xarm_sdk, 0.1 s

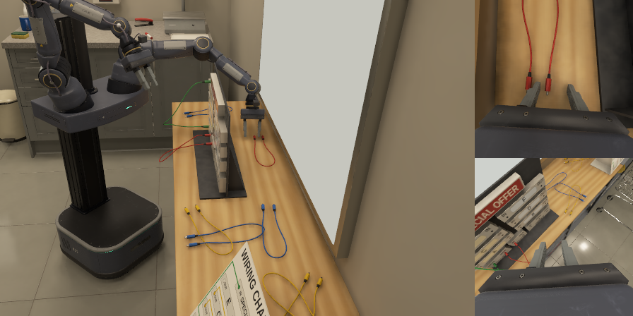R 509 -104 377, 58 0 -81, 0 -100 0, 30. L 644 395 18, 28 -36 -89, -79 -61 0, 54. Base. Camera 1604 -1118 950, -49 71 -51, 81 58 4
right.set_servo_cartesian([508.8, -103.9, 376.7, -179.8, -35.7, 0.0])
right.set_gripper_position(235)
left.set_servo_cartesian([644.1, 395.4, 17.7, -179.9, -27.3, -52.4])
left.set_gripper_position(417)
base.move(0.0, 0.0, 0.0)

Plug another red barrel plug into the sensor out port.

right.set_servo_cartesian([509.0, -103.7, 376.7, -179.8, -35.7, 0.0])
left.set_servo_cartesian([644.9, 395.1, 15.4, -180.0, -27.3, -52.3])
left.set_gripper_position(108)
base.move(0.0, 0.1, 0.0)
